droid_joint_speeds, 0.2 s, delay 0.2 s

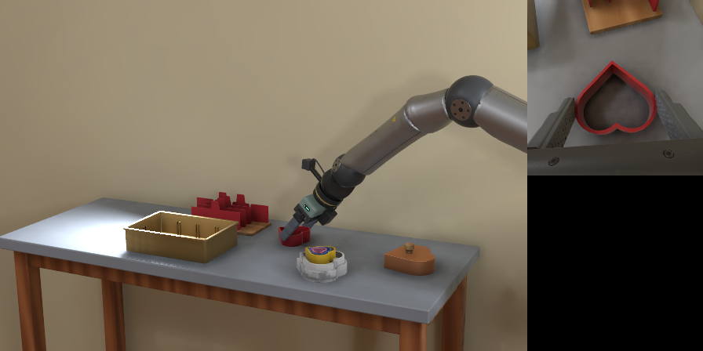R joints 6 61 -15 67 -133 -14 -39, 824 -186 31, 65 -13 -75, -19 -98 1, 83. Torso joints 482. Camera 31 1522 615, 45 -86 -23, -89 -45 -1

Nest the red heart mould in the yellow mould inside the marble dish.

[-0.05, -0.08, -0.10, 0.01, -0.01, -0.09, 0.06, 0.29, 0.000]
